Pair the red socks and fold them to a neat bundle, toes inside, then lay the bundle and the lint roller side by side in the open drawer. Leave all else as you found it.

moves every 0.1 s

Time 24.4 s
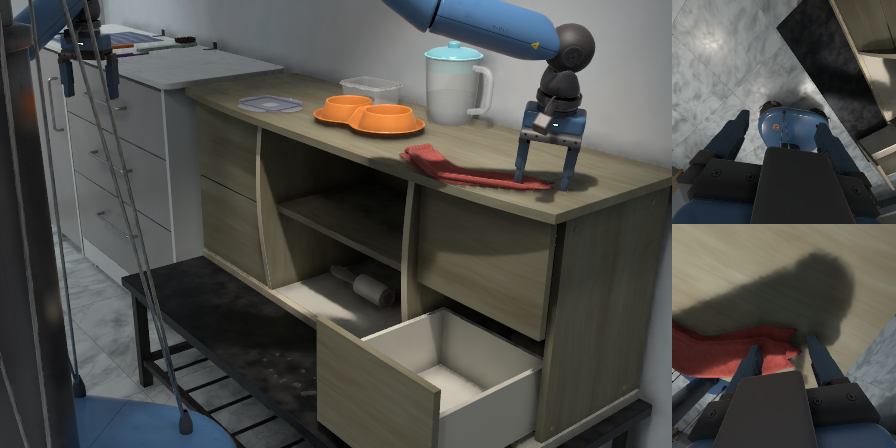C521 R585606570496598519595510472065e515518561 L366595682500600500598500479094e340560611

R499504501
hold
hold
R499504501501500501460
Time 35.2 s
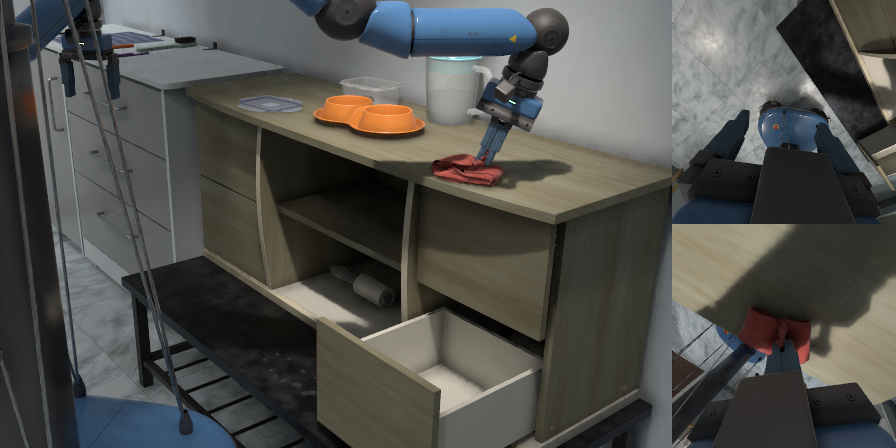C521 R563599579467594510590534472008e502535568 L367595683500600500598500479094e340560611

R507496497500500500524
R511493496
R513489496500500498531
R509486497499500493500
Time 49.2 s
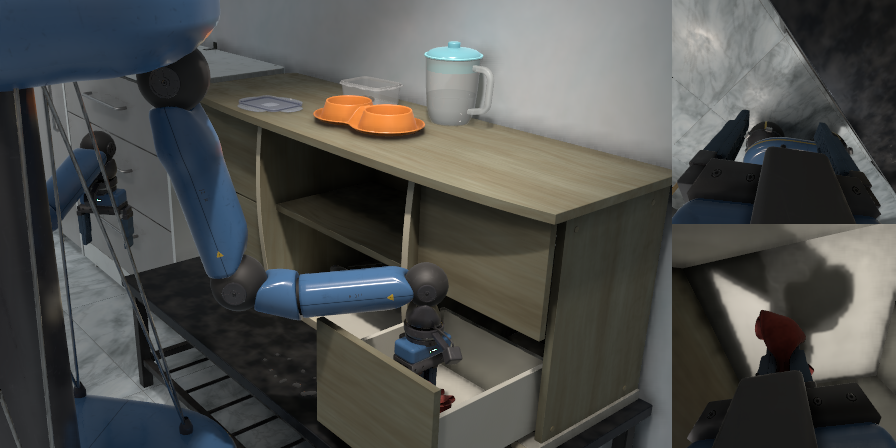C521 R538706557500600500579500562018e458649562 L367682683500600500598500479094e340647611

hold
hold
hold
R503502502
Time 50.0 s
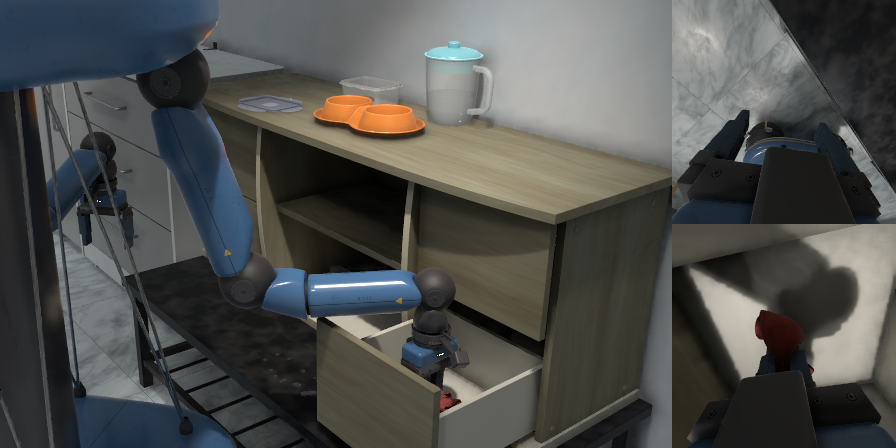C521 R542710560500600500579500562018e461648563 L367682683500600500598500479094e340647611

R513511510
R512510510
R510509508
R507506506
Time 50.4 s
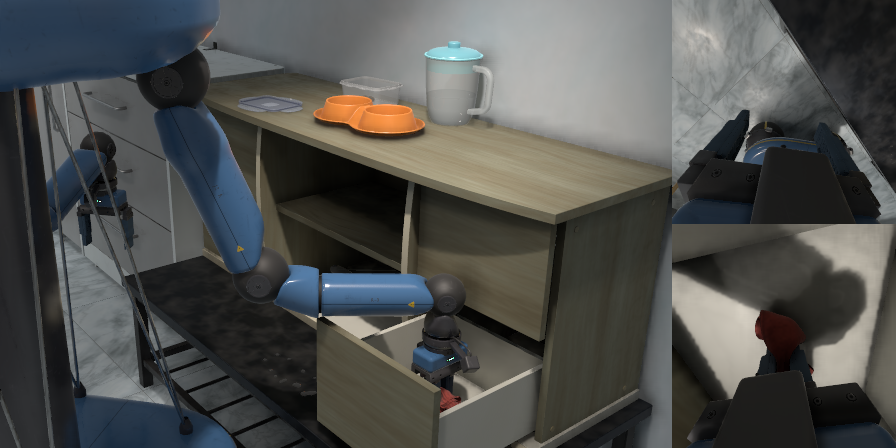C521 R547714564500600500579501562018e467646564 L367682683500600500598500479094e340647611

R504503504501500499540
R502501502501500499540
R501500500500500500540
R500500500500500500540
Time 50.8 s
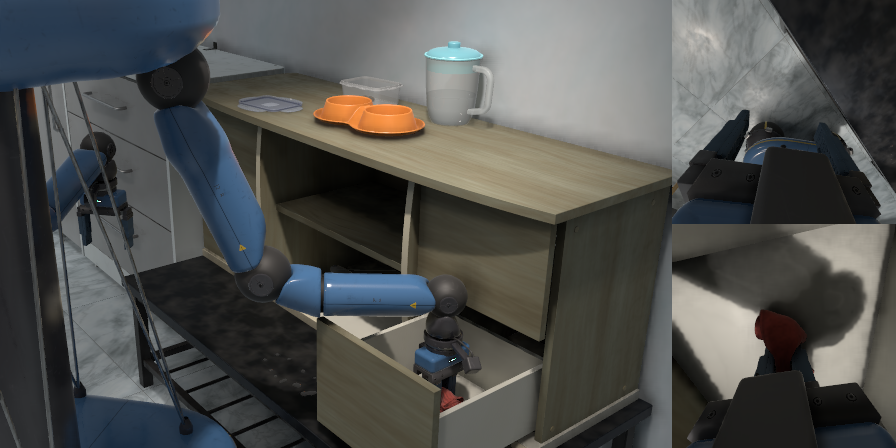C521 R548715565500600500579500562029e468645564 L367682683500600500598500479094e340647611

R500500500500500500540
R500500499500500500540
hold
R500500500
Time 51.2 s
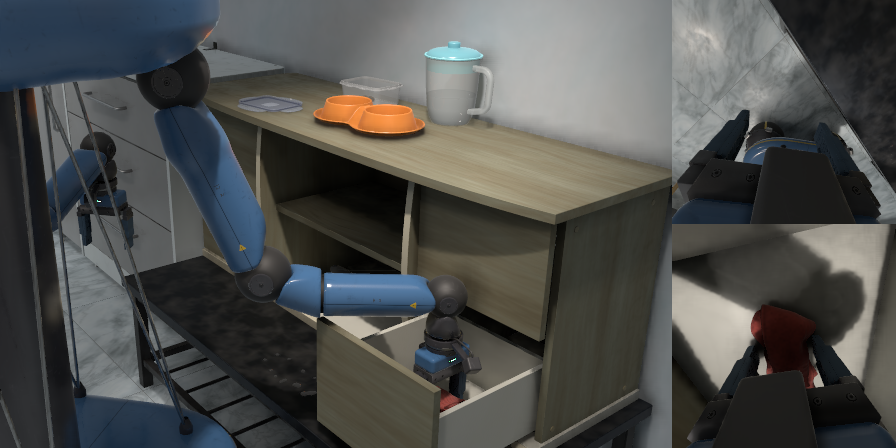C521 R548715565500600500579500562076e468645564 L367682683500600500598500479094e340647611

hold
hold
hold
R500488500
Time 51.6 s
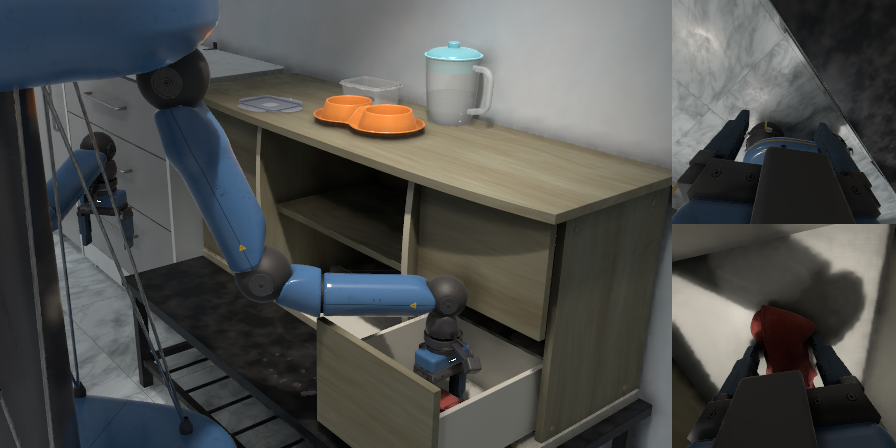C521 R548714565500600500579500562076e468645564 L367682683500600500598500479094e340647611

R499475500500501500493
R494462499500501498500
R487454499501500496480
R480453500502500494500
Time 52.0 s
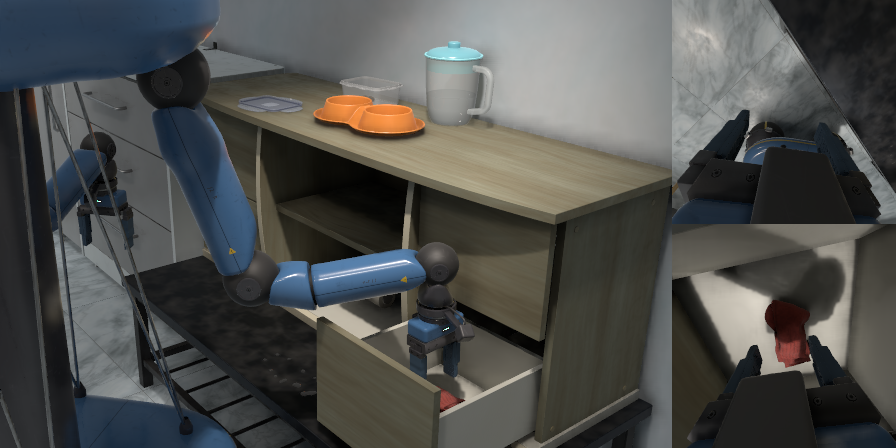C521 R544696565505600501579495561061e463647564 L367682683500600500598500479094e340647611

R476456502502500492480
R474462508502500492500
R472470516501500494500
R470481527500500496500
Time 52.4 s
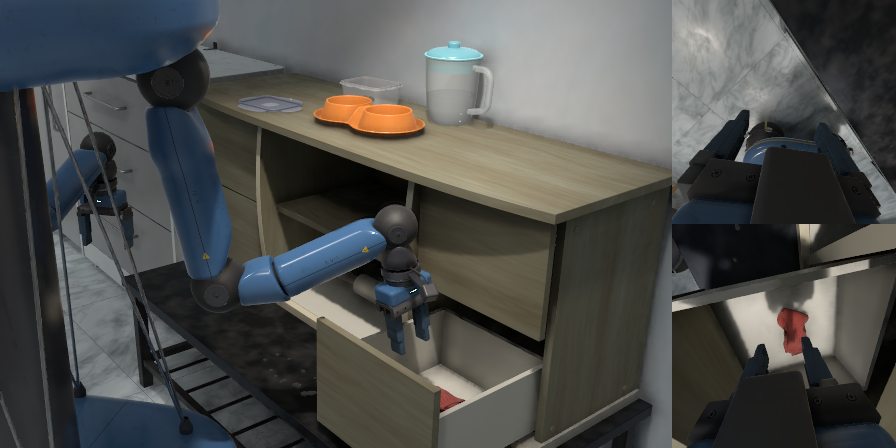C521 R532681570516599503578485561048e449650564 L367682683500600500598500479094e340647611

R469490536498500497500
R469495541
R469498544498500499500
R470501545498500498500
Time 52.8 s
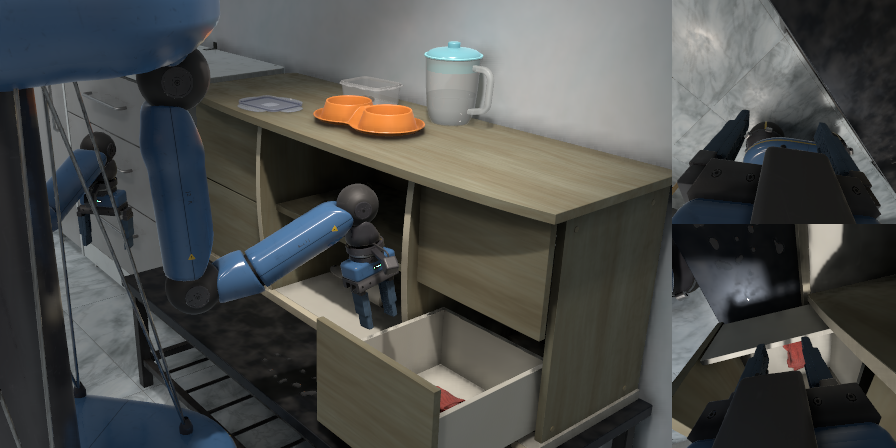C521 R518679588519598499578485561048e438651564 L367682683500600500598500479094e340647611

R472505544499500498500
R474509545503500497500
R476513547508499496500
R477518548510498495500
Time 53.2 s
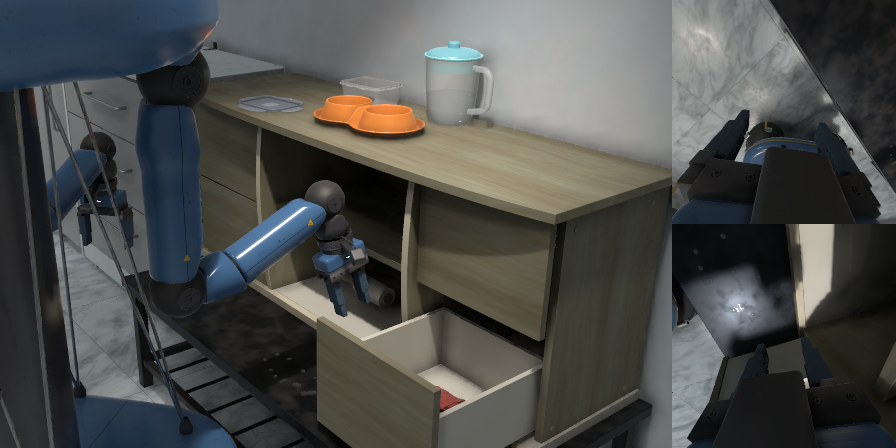C521 R507683609525597506576477561048e432651561 L367682683500600500598500479094e340647611

R478521548511498494500
R479522548511498494500
R479521548511498495500
R480521548511498495500
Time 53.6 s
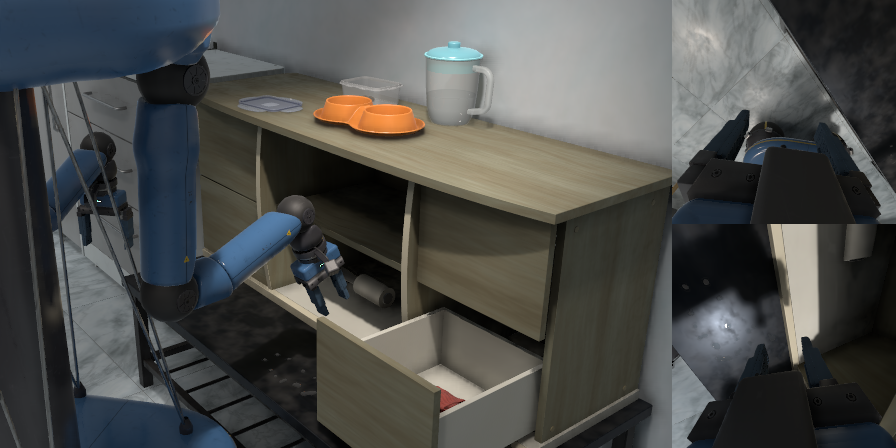C521 R498693630533592521572461558048e429651556 L367682683500600500598500479094e340647611

R480521548511498494500
R482520549511498494500
R486519551511498495500
R491517552511499493500
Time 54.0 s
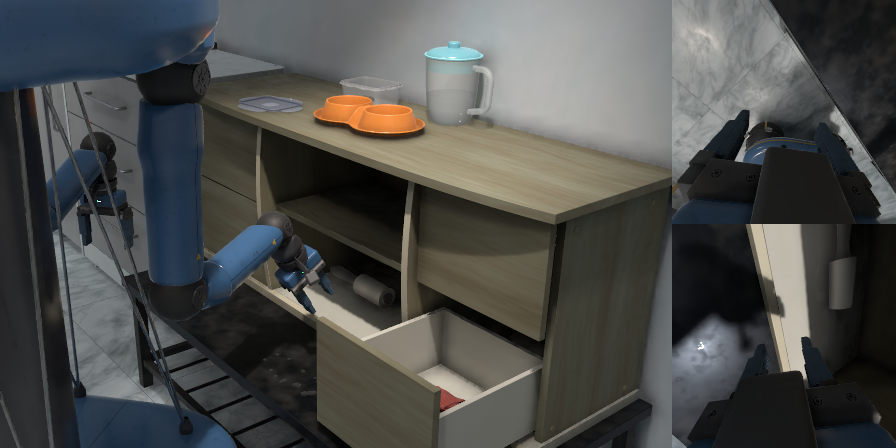C521 R491701651541584535566446552048e432651557 L367682683500600500598500479094e340647611

R494515553511499490500
R498514554512499489500
R502512555512499489500
R503511554511499490500
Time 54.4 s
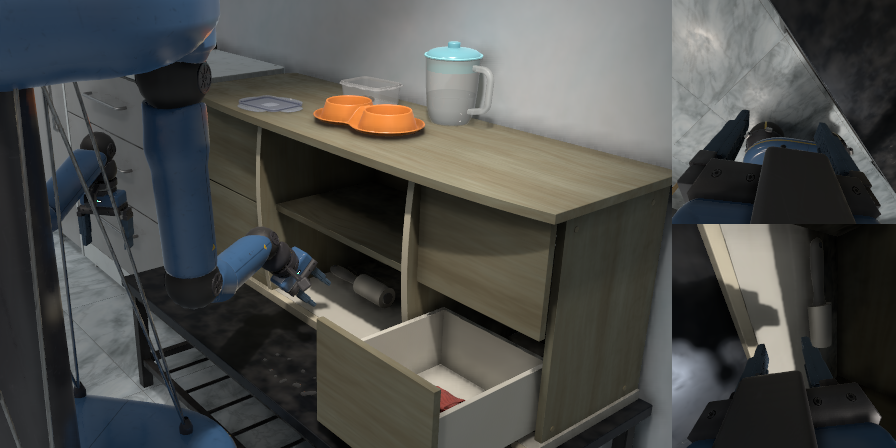C521 R490707675553569548555428542048e437651569 L367682683500600500598500479094e340647611

R503509550510499491500
R502507537508499493500
R501504524505499495500
R501502512503499498500
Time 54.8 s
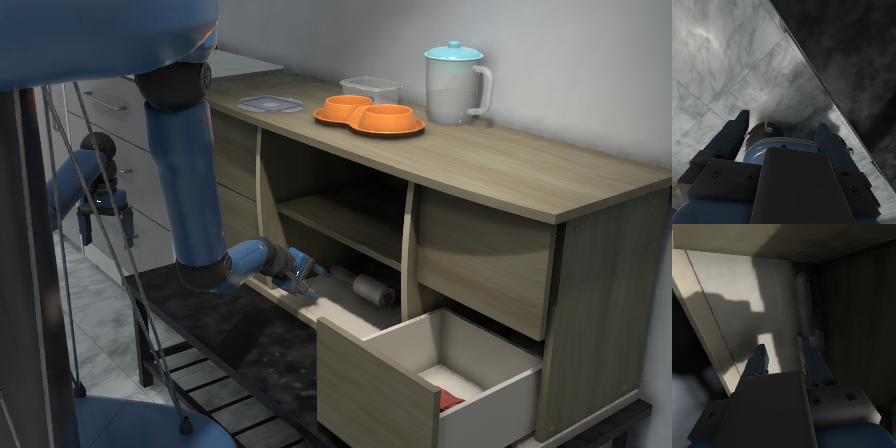C521 R491710689559559556548419535048e440649582 L367682683500600500598500479094e340647611

hold
hold
hold
R505500503
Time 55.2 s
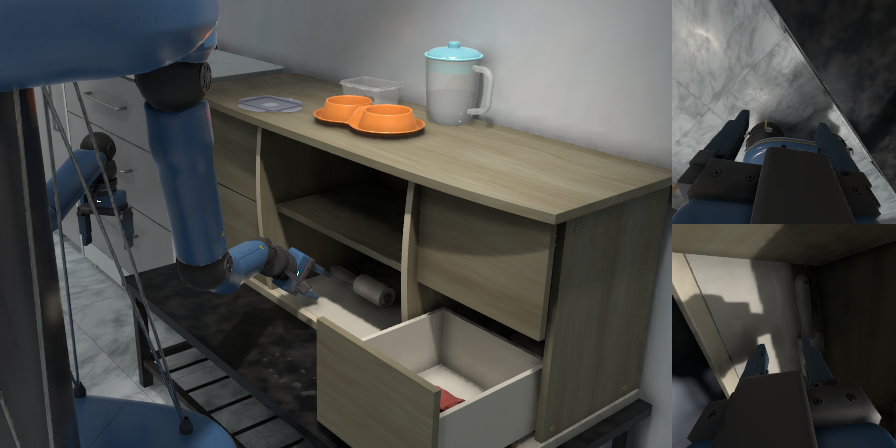C521 R491710690558559556548419535048e440649583 L367682683500600500598500479094e340647611

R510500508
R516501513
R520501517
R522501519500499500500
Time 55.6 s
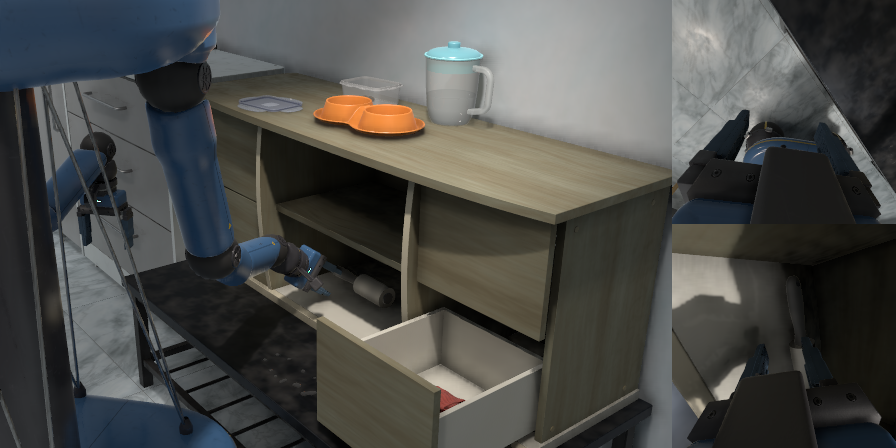C521 R499710696558559556548419535048e443647590 L367682683500600500598500479094e340647611

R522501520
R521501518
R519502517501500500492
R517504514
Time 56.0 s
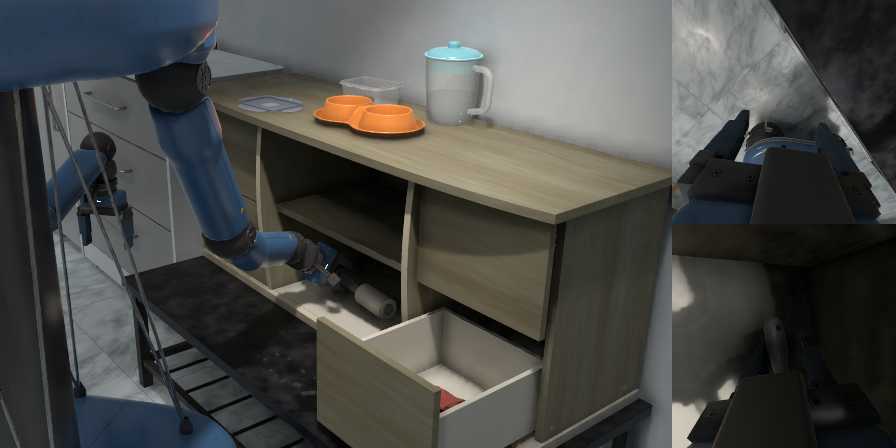C521 R508712704558558557547419535048e449642602 L367682683500600500598500479094e340647611

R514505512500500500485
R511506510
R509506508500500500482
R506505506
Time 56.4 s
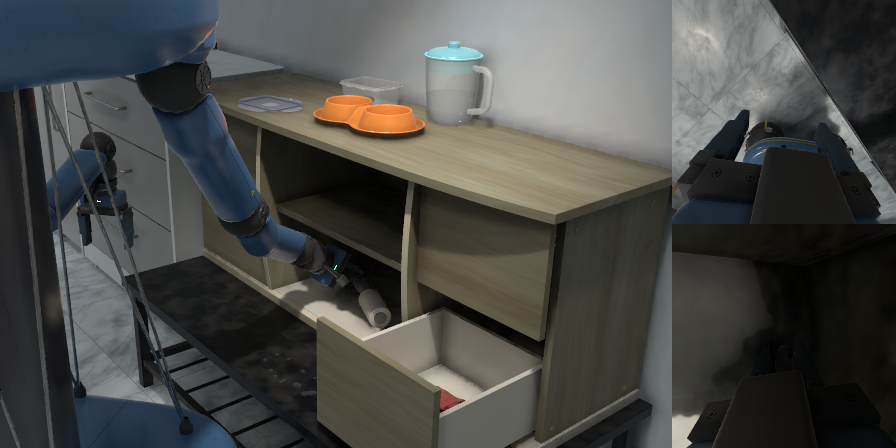C521 R513714708558558557547419535030e454635613 L367682683500600500598500479094e340647611

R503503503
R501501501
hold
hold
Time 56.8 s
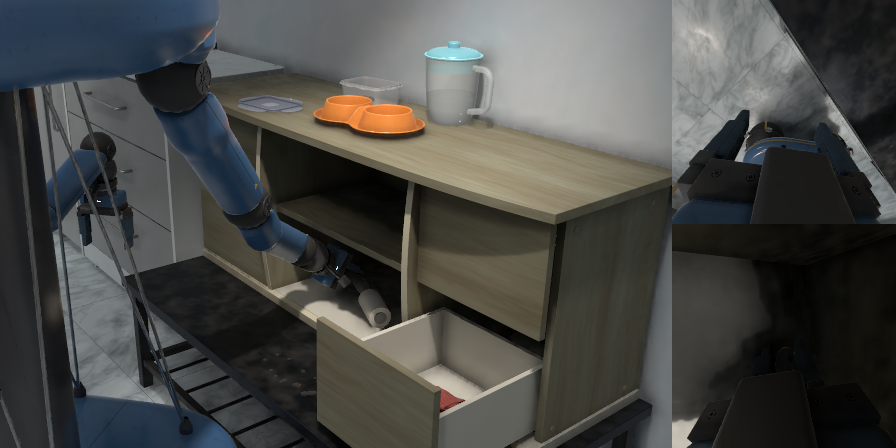C521 R513715709558558557547419535030e456632616 L367682683500600500598500479094e340647611

R497498498500500500506
R494495495500500500518
R490493490
R490491485500501501500
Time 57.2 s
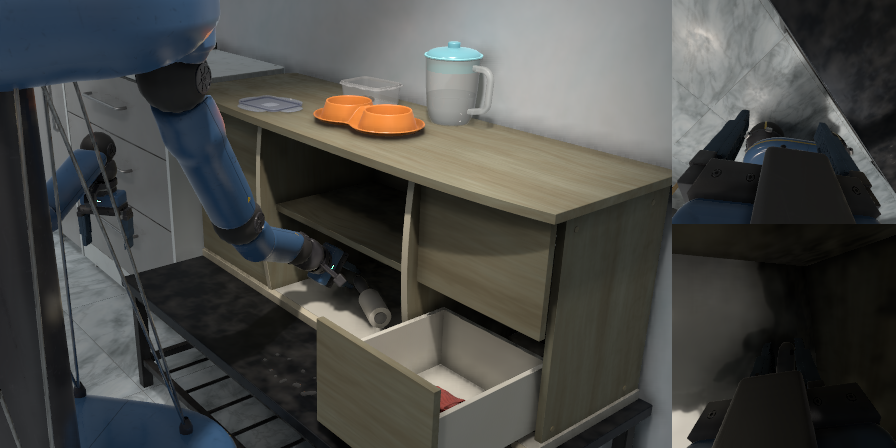C521 R510713706558558557547419535037e453637609 L367682683500600500598500479094e340647611

R496493479499507502500
R503496474499514502500
R508499471499518501500
R510500471499519501500
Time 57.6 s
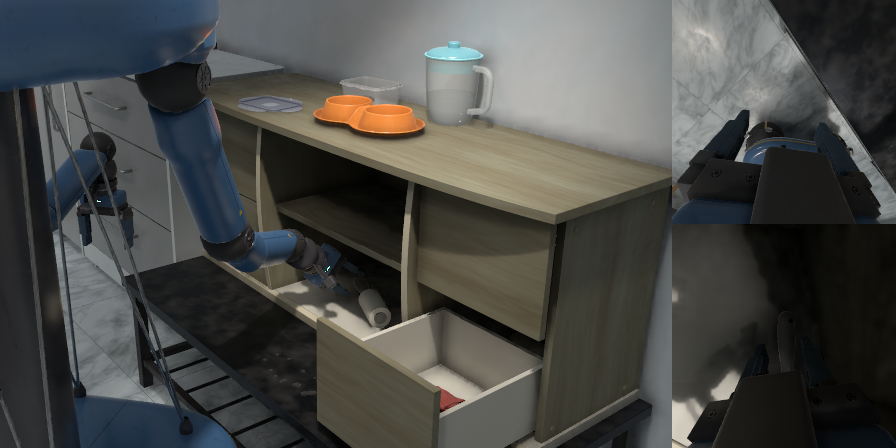C521 R512711694567561543556421525048e448643600 L367682683500600500598500479094e340647611

R511500473499519500500
R511501476499518500492
R511503487499511500500
R511505497499504500485
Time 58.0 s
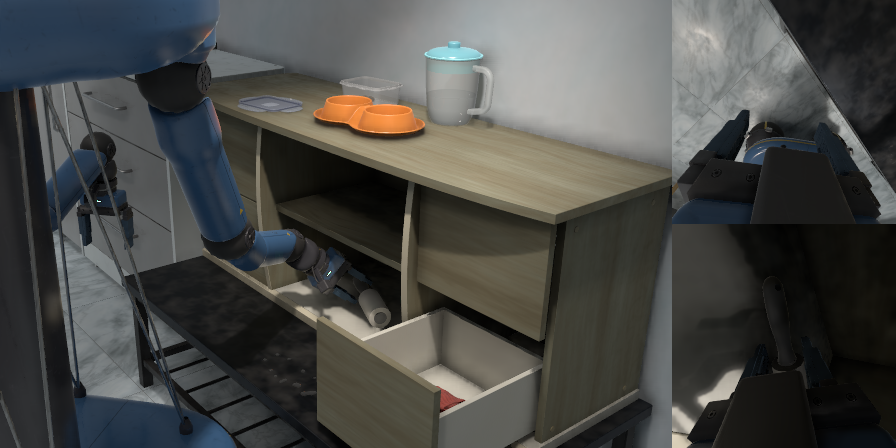C521 R516712686574562527560422514048e449642601 L367682683500600500598500479094e340647611

R510506503
R509506506500500500482
R507505504
R504503503
